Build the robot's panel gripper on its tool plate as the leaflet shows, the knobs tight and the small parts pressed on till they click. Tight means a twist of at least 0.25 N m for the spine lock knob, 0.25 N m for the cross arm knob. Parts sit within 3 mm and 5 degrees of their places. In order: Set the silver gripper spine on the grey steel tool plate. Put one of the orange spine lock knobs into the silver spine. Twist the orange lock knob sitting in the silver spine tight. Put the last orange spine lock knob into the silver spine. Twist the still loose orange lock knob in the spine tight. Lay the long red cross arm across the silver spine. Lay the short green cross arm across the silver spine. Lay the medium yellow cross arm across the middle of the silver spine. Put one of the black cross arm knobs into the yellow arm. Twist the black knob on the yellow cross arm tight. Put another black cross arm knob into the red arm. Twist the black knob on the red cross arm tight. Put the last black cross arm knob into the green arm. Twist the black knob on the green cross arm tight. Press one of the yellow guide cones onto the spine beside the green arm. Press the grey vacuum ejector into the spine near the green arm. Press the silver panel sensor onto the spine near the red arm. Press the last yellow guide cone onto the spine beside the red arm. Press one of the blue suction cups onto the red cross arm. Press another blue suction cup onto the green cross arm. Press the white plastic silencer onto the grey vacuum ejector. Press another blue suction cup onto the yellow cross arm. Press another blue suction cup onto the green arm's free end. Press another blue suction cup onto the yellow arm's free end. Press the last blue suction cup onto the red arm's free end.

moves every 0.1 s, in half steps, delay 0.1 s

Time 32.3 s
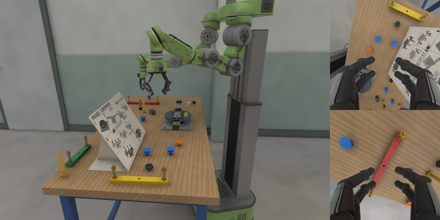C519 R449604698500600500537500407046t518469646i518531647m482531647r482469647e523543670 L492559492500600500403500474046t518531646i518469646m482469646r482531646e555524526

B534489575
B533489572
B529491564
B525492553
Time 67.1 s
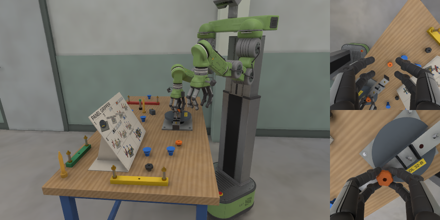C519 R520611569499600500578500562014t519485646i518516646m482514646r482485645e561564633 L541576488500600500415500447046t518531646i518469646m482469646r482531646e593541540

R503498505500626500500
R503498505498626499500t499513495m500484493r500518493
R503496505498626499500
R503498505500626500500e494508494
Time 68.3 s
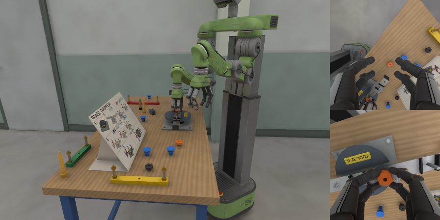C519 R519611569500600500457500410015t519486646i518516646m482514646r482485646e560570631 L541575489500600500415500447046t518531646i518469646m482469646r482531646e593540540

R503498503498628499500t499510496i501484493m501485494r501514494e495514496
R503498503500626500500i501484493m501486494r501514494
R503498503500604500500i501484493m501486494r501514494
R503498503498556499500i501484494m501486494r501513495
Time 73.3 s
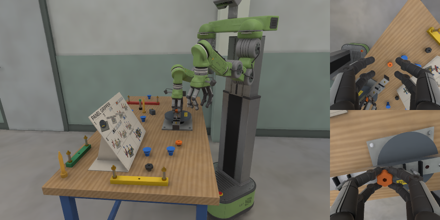C519 R520611569499600500538500593013t519486645i518514645m482513644r482486644e562563633 L541576488500600500415500447046t518531646i518469646m482469646r482531646e593540540

R501496503500622500500
R501496503500622500500
R503496505500620500500
R503496505500622500500
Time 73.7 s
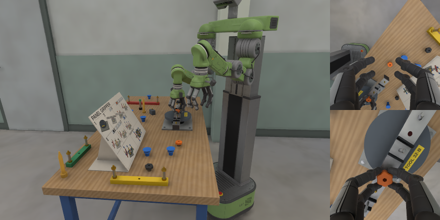C519 R520611569500600501598500521013t519486645i518514645m482513644r482486644e561569632 L541576488500600500415500447046t518531646i518469646m482469646r482531646e593540540

R503496505500622500500e497508495
R503496505500622500500
R503496505500622500500e497498497
R503496505498622499500e496496499
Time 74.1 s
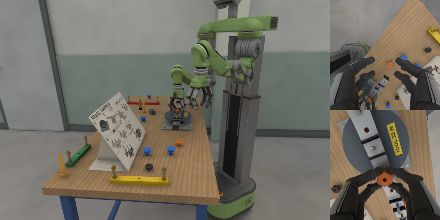C519 R520611569500600501585501448013t519486645i518514645m482513644r482486644e560571631 L541576488500600500415500447046t518531646i518469646m482469646r482531646e593540540

R503496505500622500500e498494499
R503496505500622500500e498498499
R505496504500616500500e498498499
R505494504498602499500
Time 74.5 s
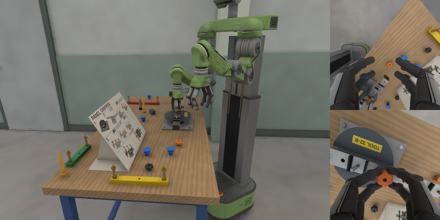C519 R519611569500600501505501400013t519486645i518514645m482513644r482486644e560570631 L541576488500600500415500447046t518531646i518469646m482469646r482531646e593540540

R505494504498586499500e496500499
R503496503500570500500
R503496503500550500500
R503494503500526500500i501469482m501469482r501528484
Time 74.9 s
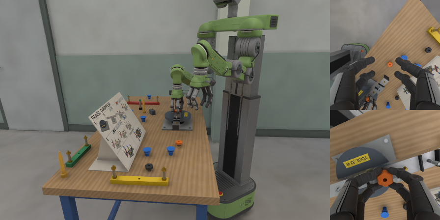C519 R519611569500600500451501413012t519486645i518514645m482514645r482488644e560571631 L541576488500600500415500447046t518531646i518469646m482469646r482531646e593540540

Rt499520489i500469481m500468481r500529483
hold
hold
R505494504498526499500
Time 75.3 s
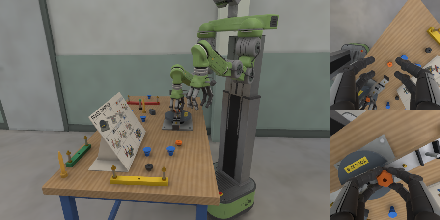C519 R519611569500600500445501416010t520488644i518513644m482513644r482488644e560572631 L541576488500600500415500447046t518531646i518469646m482469646r482531646e593540540

R505494504498548499500
R503494503500558500500
R503494503500554500500
R503494503500536500500
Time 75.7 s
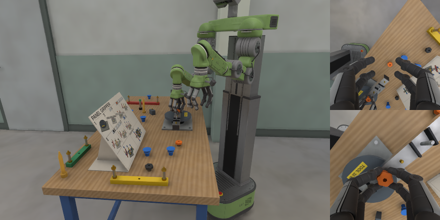C519 R519611569500600500424500435009t520488644i518513644m482513644r482488644e560573631 L541576488500600500415500447046t518531646i518469646m482469646r482531646e593540540

R503494503498518499500
hold
hold
Rt499518491i500470482m500470483r500527484
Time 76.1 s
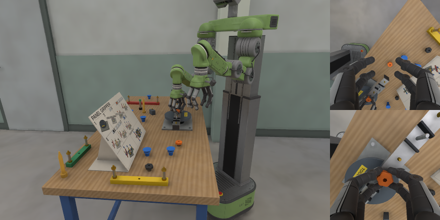C519 R519611569500600500418500443009t521488644i518513644m482513644r482488644e560574631 L541576488500600500415500447046t518531646i518469646m482469646r482531646e593540540

Rt499511495i500478489m500479489r500519490
Rt499497500i500497498m500497498r500501499
Rt499487503i500511502m500511502r500488503
Rt499486503i500513502m500513502r500486503
Rt499487503i500514502m500514503r500485503
R503500503t499495501i500508501m500508501r500491501
Rt499500500i500502500m500502500r500498500
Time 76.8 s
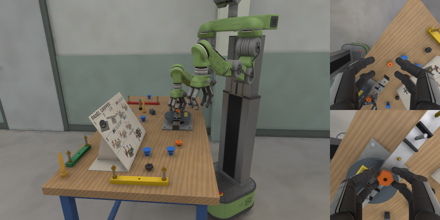C519 R520611569500600499417500445037t519473647i518526647m482527647r482474647e560574631 L542575489500600500415500447046t518531646i518469646m482469646r482531646e593540540

Ri500499500m500499500
Rm500498500
hold
Rr500501500
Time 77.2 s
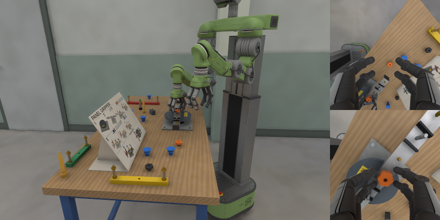C519 R520611569501600499416500445037t519474647i518527647m482527647r482473647e560574631 L541576488500600500415500447046t518531646i518469646m482469646r482531646e593540540

hold
hold
hold
R499500502
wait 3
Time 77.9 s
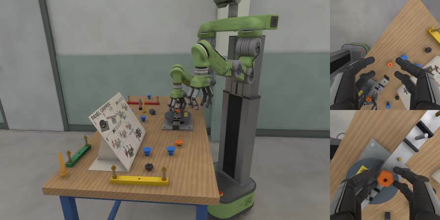C519 R520611569501600499416500445037t519474647i518526647m482526647r482474647e560574631 L541576488500600500415500447046t518531646i518469646m482469646r482531646e593540540

R501486503502500501500 L495508509500506500500
R501472504 L487522515500514500500
R498454508500496500500 L473544527500526500500
R488444517500488500500t500497500i500502500m500503500r500498500e496480499 L461564536500538500500e487538515
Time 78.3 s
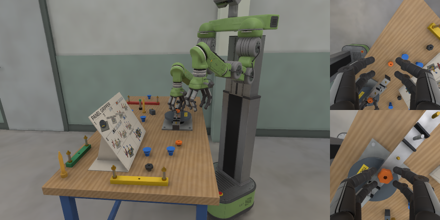C519 R520608570500600500417500445036t519474647i518526647m482526647r482474647e560572630 L540579490500600500412500453046t518531646i518469646m482469646r482531646e592542540

R470440541500470500500t500494500i500506500m500506500r500494500 L450584547500550500500
R453446563502452501500 L444594552499556502500
R439456580502438501500i500504500 L442600553499558502500
R431466587500430500500 L443600549499558502500
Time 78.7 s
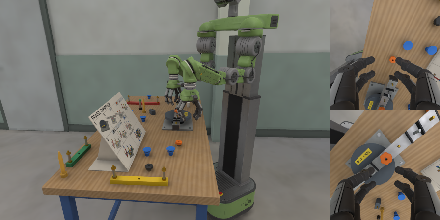C519 R511595580500600500438500422047t519468647i518532647m482531647r482468647e558560635 L528599500501600501400501491046t518531646i518469646m482469646r482531646e588554545

R427474592500426500500 L449594543499552502500
R426480594502426501500 L460584536499542504500
R429482593502426501500 L474562523499526504500
R431484592502426501500e474480523 L488542513499512504500
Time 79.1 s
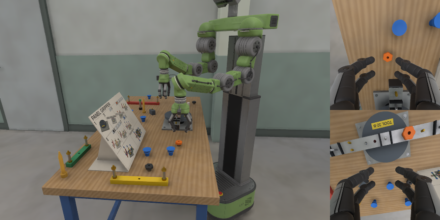C519 R497591597500600499478499402048t519468647i518532647m482532647r482468647e556555641 L519615507501600500402501520046t518531646i518469646m482469646r482531646e584560547

R433484594502424501500e469490520 L498520506499504502500
R433484594502424501500e463494518
R435480595501424503500e462488520
R439480594501424503500e466480523 Le498500499
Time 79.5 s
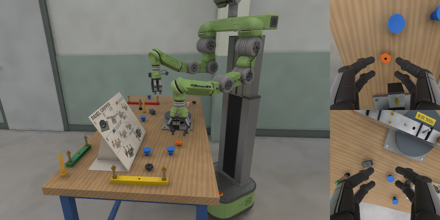C519 R481588618501600499538499407048t519468647i518532647m482532647r482468647e548551647 L518619508500600500403500523046t518531646i518469646m482469646r482531646e584563548

R442476593501424503500
R444470593501422503500
R448464593501422503500e457472524
R454460594501420503500e472492514 Le498494499
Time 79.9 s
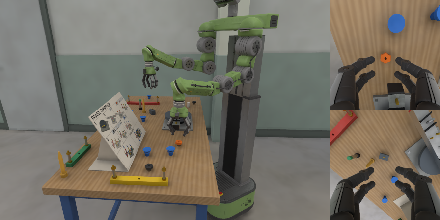C519 R471583635500600499576499435048t519468647i518532647m482532647r482468647e543545651 L518619508500600500403500523046t518531646i518469646m482469646r482531646e584563548

R457458596502420501500
R463454597502420501500
R467454599502422501500
R470454595501424503500e464464535 L502498501
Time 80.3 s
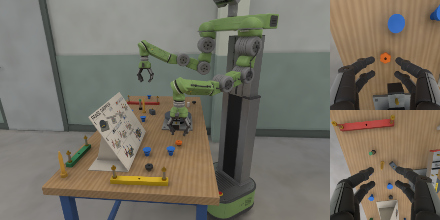C519 R461573657501600499600499493048t519468647i518532647m482532647r482468647e534535660 L518619508500600500403500523046t518531646i518469646m482469646r482531646e584562548

R474456588501430503500e465472533 Le496504499
R479462575501438503500e470476530 Le496504499
R485470554501454503500e474482521
R494482534500472500500e481494513
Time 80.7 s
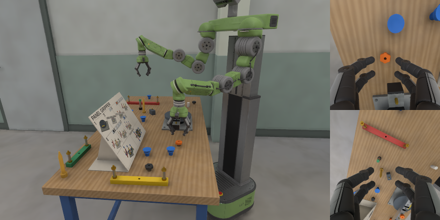C519 R456566673500600499593500535048t519468647i518532647m482532647r482468647e528530666 L518619508500600500403500523046t518531646i518469646m482469646r482531646e584563548

R500490515502488501500e488498505
Re494500500
hold
hold
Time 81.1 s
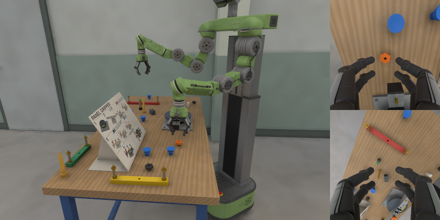C519 R455565675500600500591500541048t519468647i518532647m482532647r482468647e527529667 L518619508500600500403500523046t518531646i518469646m482469646r482531646e584563548

hold
hold
R505498497 L503500497
hold
hold
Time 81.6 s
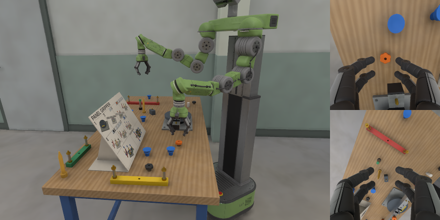C519 R456565675500600500592500540048t519468647i518532647m482532647r482468647e527530667 L518619507500600500403500523046t518531646i518469646m482469646r482531646e584563548

hold
L503514499499502502500
L503532499499504502500
L503556499500506500500
L501566498
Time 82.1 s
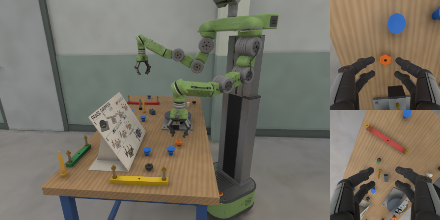C519 R456565675500600500592500540048t519468647i518532647m482532647r482468647e528530666 L518624507500600500403500525046t518531646i518469646m482469646r482531646e584565548

L500558500
L502540501499502502500
hold
L504504499
